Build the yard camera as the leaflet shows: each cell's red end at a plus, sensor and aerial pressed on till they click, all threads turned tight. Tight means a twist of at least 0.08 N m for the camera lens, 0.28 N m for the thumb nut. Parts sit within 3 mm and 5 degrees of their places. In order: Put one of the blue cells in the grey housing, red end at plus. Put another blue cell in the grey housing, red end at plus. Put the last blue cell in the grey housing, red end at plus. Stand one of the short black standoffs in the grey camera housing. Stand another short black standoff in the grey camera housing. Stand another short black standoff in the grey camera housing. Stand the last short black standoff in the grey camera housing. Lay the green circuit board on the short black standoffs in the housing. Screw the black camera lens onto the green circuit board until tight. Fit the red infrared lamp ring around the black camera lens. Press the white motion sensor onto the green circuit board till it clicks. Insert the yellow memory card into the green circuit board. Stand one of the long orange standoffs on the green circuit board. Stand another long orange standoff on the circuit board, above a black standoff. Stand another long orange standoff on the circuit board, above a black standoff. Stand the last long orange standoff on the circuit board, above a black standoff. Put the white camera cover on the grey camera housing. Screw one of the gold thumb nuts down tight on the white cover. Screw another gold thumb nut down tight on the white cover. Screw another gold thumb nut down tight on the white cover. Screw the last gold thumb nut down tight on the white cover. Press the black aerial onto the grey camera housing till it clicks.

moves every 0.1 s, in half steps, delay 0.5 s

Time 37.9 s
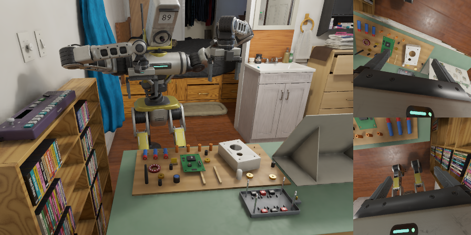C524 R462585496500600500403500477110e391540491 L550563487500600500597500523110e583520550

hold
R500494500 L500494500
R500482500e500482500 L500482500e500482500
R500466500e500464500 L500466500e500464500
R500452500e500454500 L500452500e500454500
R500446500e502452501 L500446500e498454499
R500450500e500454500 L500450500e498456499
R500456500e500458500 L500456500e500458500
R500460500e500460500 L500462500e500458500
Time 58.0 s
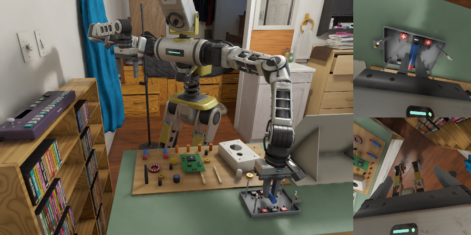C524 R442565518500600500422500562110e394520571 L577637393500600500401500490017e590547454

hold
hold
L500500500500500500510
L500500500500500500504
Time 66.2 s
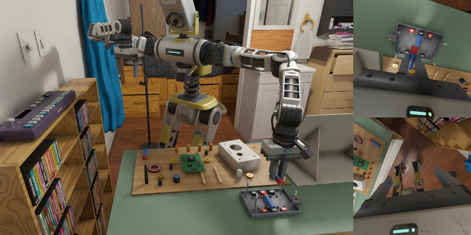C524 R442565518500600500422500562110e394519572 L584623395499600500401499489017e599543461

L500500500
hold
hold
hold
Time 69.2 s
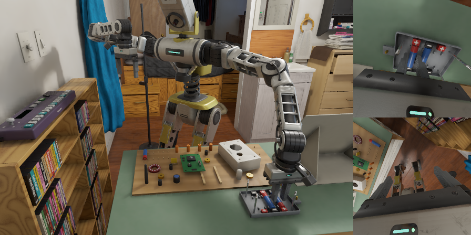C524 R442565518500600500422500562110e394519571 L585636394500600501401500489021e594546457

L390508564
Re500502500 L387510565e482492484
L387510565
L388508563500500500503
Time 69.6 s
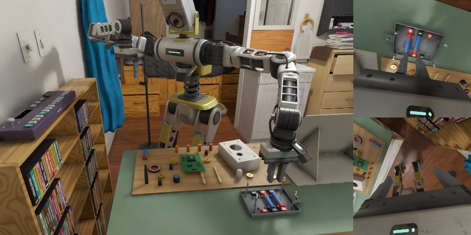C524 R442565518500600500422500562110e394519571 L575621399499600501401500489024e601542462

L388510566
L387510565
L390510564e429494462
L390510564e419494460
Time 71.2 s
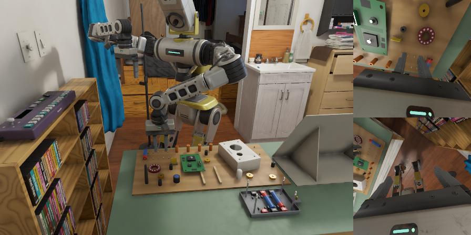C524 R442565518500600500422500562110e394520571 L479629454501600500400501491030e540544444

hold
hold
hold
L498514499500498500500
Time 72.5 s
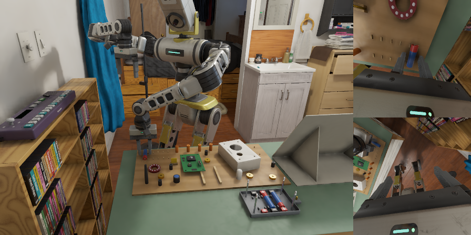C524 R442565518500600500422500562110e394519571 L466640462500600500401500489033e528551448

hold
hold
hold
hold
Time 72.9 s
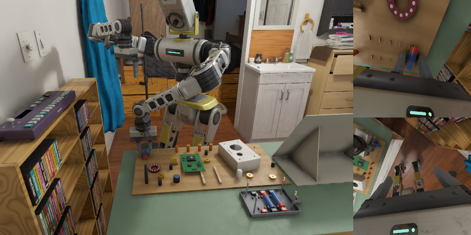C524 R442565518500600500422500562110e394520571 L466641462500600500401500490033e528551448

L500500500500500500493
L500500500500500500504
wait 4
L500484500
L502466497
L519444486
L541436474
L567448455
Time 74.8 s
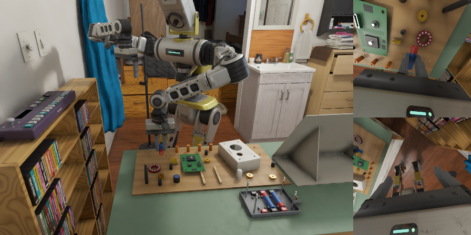C524 R442565518500600500422500562110e394519571 L490625445500600500401500489017e556541443

L602492430e569500530
L602492430e558504528
L599490431e549504527
L599490431e540502523
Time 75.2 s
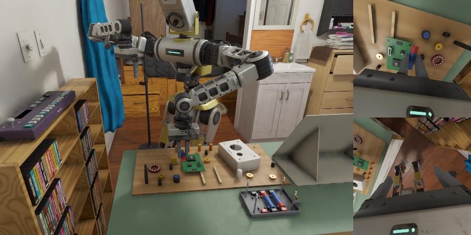C524 R442565518500600500422500562110e394520571 L512623430500600500401500490017e576540448

L602490430e529502521
L602492430e522502514
L601494432e512502508
L596500436
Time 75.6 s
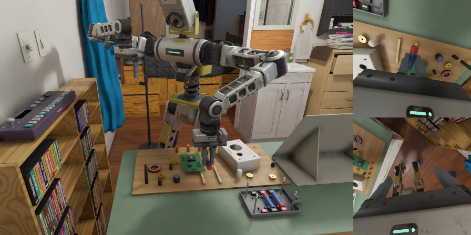C524 R442565518500600500422500562110e394520571 L534622415500600500401500490017e589540454

L586512441
L554540461
L522566484
L504564498
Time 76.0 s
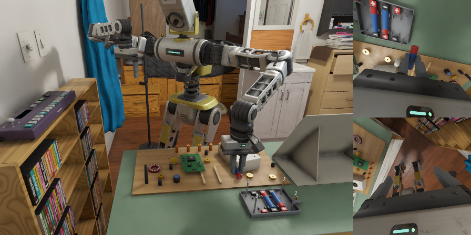C524 R442565518500600500422500562110e394520571 L554620402500600500401500489017e594541457

L500546500
L500522500
hold
L497500501
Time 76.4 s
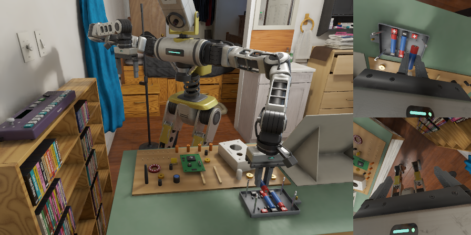C524 R442565518500600500422500562110e394520571 L569628392500600500401500489017e590544455

hold
L500500500
hold
hold
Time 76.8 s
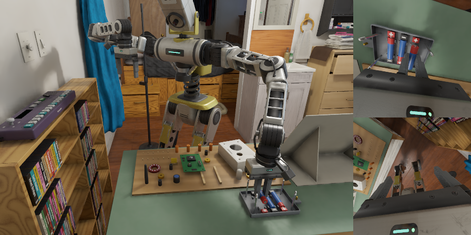C524 R442565518500600500422500562110e394520571 L569634392500600500401500490017e588546453

hold
L499514502502500501500
L501526503503500499500
L501528503
L500522500
L500520500
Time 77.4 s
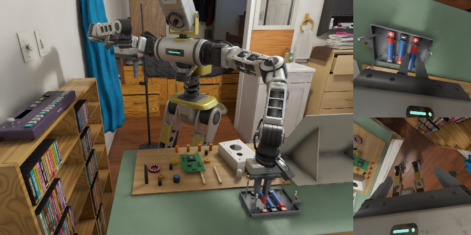C524 R442565518500600500422500562110e394520571 L569634392500600500401500490017e588546453

L500518500
L500512500
hold
hold
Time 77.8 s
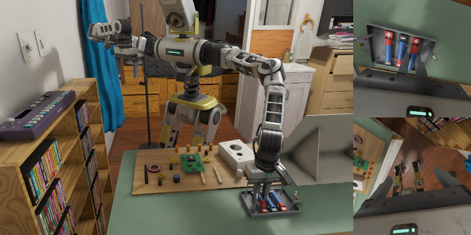C524 R442565518500600500422500562110e394520571 L569639393500600501401500490017e586548452

L500502500502500501510
L500502500502500501504
hold
hold
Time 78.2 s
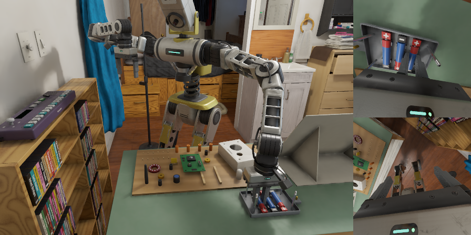C524 R442565518500600500422500562110e394520571 L569642393500600501401500489017e585549452

hold
hold
L500482500
L502462504500504500500
L514442526503524499500
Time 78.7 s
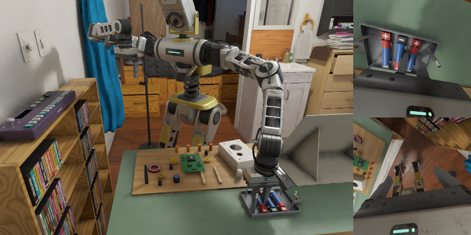C524 R442565518500600500422500562110e394520571 L569642393500600502401500490021e584550452

L530434553507548500503
L543446573510568499500
L551466587513582499500
L555478592513588494500
L556480593512590493504
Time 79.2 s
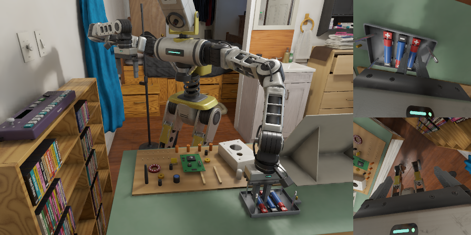C524 R442565518500600500422500562110e394520571 L569637393500600502400500493021e590546454

L558480592511590490500e558508580
L558480592509588489500e558510587
L555482588509588489500e552508593
L555486585508584488500
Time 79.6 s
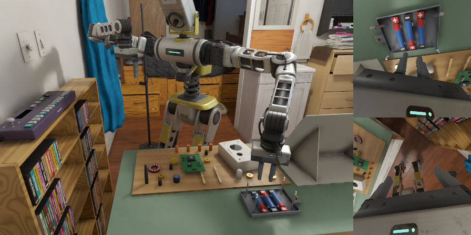C524 R442565518500600500422500562110e394520571 L579626410504600508410500544024e606543467

L544510569505570489500
L534534550503552492503
L519544526500528496500
L506540509e498504496
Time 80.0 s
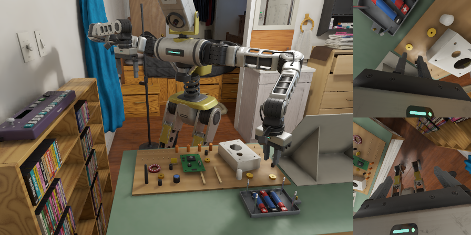C524 R442565518500600500422500562110e394520571 L591622429517598507456501590028e618544486

L499524502
L498508499
hold
L500500500
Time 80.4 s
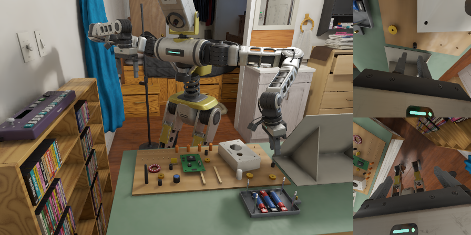C524 R442565518500600500422500562110e394520571 L600625443526597500502500600031e623542497

hold
hold
L501508498
L500518496
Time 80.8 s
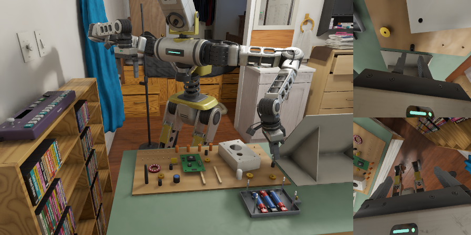C524 R442565518500600500422500562110e394520571 L600630443526597499503500600031e622543496

L499526497
L498530499
L500526500
L500518500
L500510500
hold
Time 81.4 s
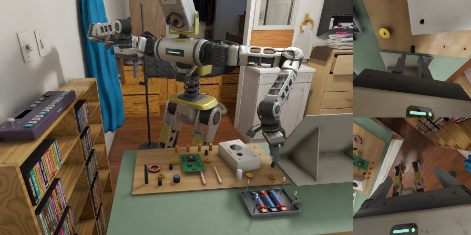C524 R442565518500600500422500562110e394520571 L600633442526597499503500600031e621543494

L500502500
L500500500500500500478
L500500500
hold
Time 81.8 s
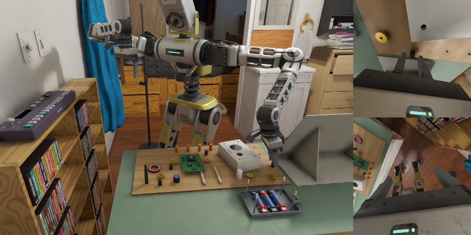C524 R442565518500600500422500562110e394520571 L600637442526597499503500600031e620543491

hold
hold
hold
L500482500
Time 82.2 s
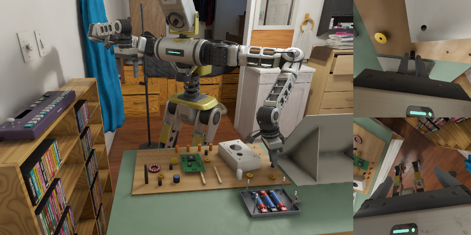C524 R442565518500600500422500562110e394520571 L600637442526597499503500600013e620543491

L500462500e510500525
L500432500e512502536
L500408500e513498542
L500394500e512498541
L501392498
L499394490503502499500
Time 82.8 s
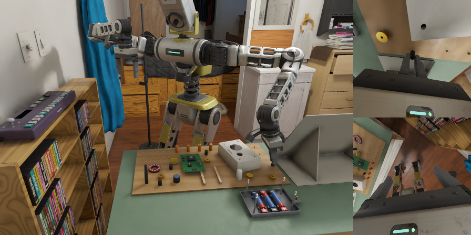C524 R442565518500600500422500562110e394520571 L600634443526597499503500600013e621543493

L498406477503506499500
L493446436500512500500e487500454
L488490397500520500500e475504417
L485520376500524500500e461502399
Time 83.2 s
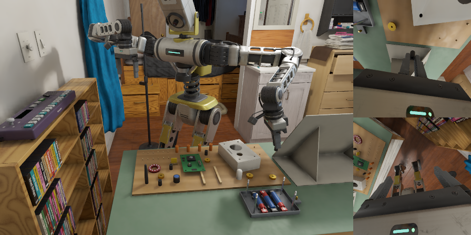C524 R442565518500600500422500562110e394520571 L600612442526597498503501600013e624543502

L486534374498526499500e454500401
L486538374498526499500
L486540374498524499500
L486540382498524499500
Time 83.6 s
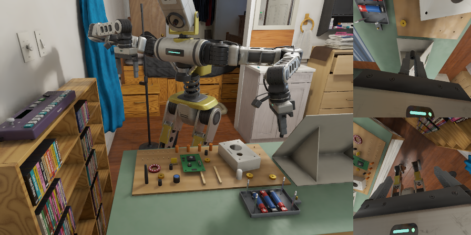C524 R442565518500600500422500562110e394520571 L598600430525597497512500599013e621542493

L487540394497522501500
L491538425497516501500
L497532457
L499518483498504499500
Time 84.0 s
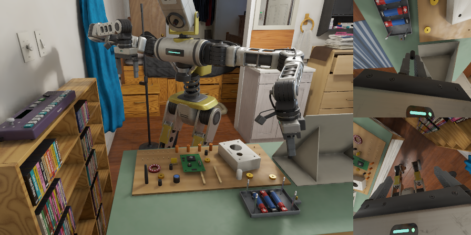C524 R442565518500600500422500562110e394520571 L596607403524597494529499596013e610542472

hold
hold
hold
hold
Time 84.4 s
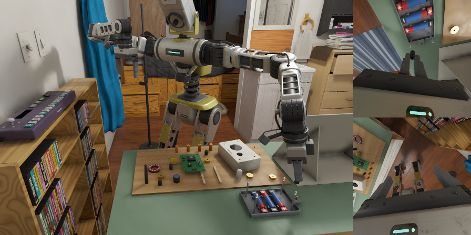C524 R442565518500600500422500562110e394520571 L594614387523597490540499592013e599543461

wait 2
L500514500
L500526500
L501528498
L500522500
L500514500
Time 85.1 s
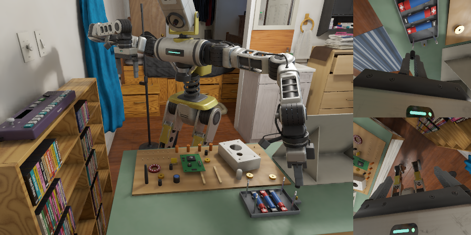C524 R442565518500600500422500562110e394520571 L594616386524597490541500591013e598544460

hold
hold
hold
L500520500
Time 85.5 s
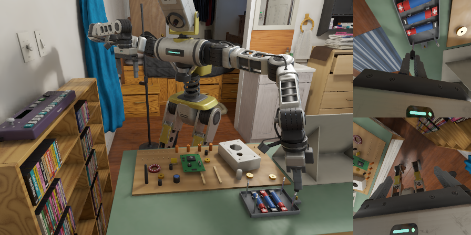C524 R442565518500600500422500562110e394520571 L594620386524597490541500591013e596545459

L500542500
L500560500
L500562500498500499500
L500552500
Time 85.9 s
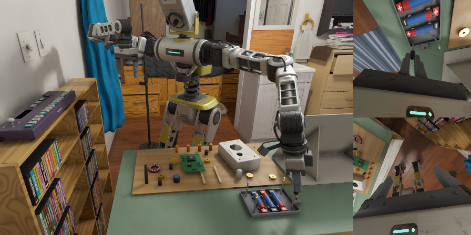C524 R442565518500600500422500562110e394520571 L594622386524597490541500591013e596545458

L500538500
L500522500
L500510500500500500510
L500502500500500500507
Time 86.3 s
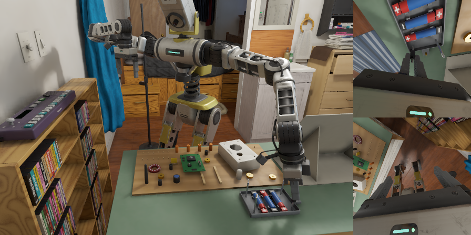C524 R442565518500600500422500562110e394520571 L594633386524596490541500591012e592549456

hold
hold
hold
hold
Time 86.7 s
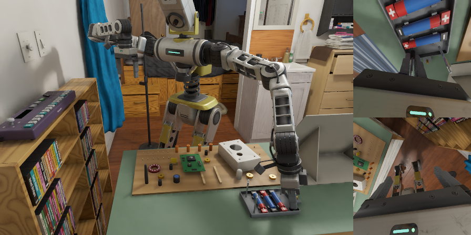C524 R442565518500600500422500562110e394520571 L594638386524596489541500591012e590551455

L500484500
L500466500
L502436501
L498416503
L486412517501500503500
